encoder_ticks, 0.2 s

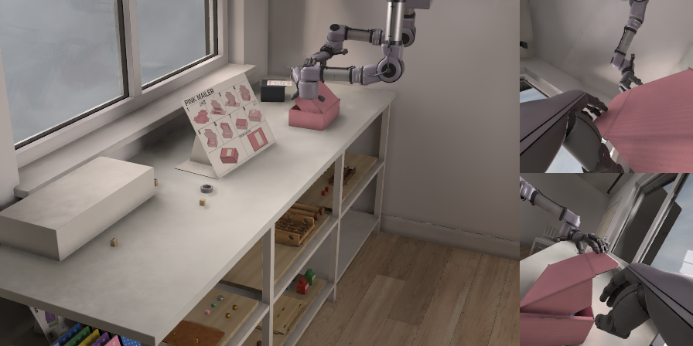R joints -6 13 98 75 -70 -63, 398 -150 920, 4 48 -87, 51 75 43, 20, tips 15 29 124, 22 65 126, 5 64 125, -12 66 122, -32 66 109. L joints -8 7 95 96 -62 -117, 426 77 950, 58 -57 -58, 0 72 -70, 96, tips 15 12 123, 26 -106 124, 5 -107 125, -16 -106 122, -40 -102 103. Torso joints 706. Base. Camera -259 2799 1793, 27 -87 -41, -95 -30 1
1985,2200,3166,2897,1251,1334,20,15,29,124,22,65,126,5,64,125,-12,66,122,-32,66,109,1956,2130,3130,3136,1343,720,96,15,12,123,26,-106,124,5,-107,125,-16,-106,122,-40,-102,103,706,0,0,2048

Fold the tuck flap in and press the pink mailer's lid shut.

1917,2242,3236,2946,1302,1303,23,15,28,124,22,66,126,5,65,125,-12,67,122,-32,67,109,1980,2123,3113,3092,1324,748,96,15,12,123,26,-106,124,5,-104,126,-16,-105,122,-40,-101,104,706,0,0,2048
